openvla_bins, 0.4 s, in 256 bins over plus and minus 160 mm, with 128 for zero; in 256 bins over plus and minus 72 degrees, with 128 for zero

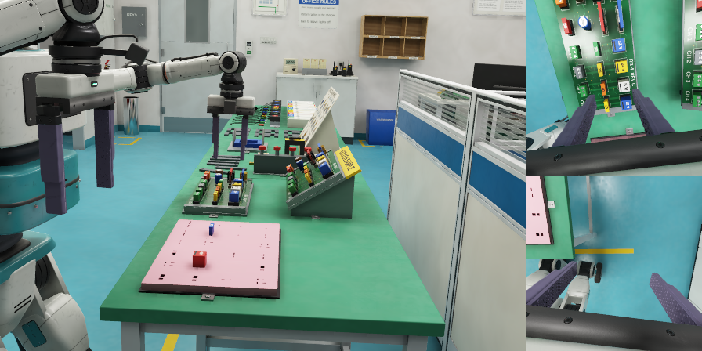R -256 22 802, -3 97 24, -19 23 -96, 128. L -97 -59 1610, -6 97 24, 100 6 -2, 64. Base. Camera 1280, 3 -97 -24

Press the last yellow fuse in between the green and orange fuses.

done
